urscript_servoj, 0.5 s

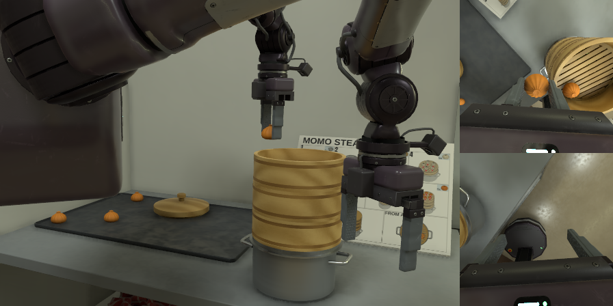R joints 113 39 -116 105 -75 14 154, 473 -177 182, 0 0 -100, 0 -100 0, 110. L joints 136 33 -129 97 -76 35 -35, 503 208 306, 0 0 -100, -1 -100 0, 41. Torso joints 764. Base. Camera 61 -628 400, 37 92 -15, 93 -38 1
servoj([1.9723, 0.6837, -2.0190, 1.8412, -1.3080, 0.2450, 2.6913]) # right
rq_move(0) # right
servoj([2.3727, 0.5838, -2.2433, 1.6974, -1.3268, 0.6155, -0.6122]) # left
rq_move(160) # left
set_torso([0.764])
set_base([0.000, 0.000, 0.0000])

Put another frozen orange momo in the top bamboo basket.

servoj([1.9716, 0.6840, -2.0189, 1.8421, -1.3073, 0.2443, 2.6922]) # right
servoj([2.2923, 0.2479, -2.2113, 1.4337, -1.2471, 0.7427, -0.4560]) # left
rq_move(182) # left
set_base([0.000, 0.000, -0.0001])
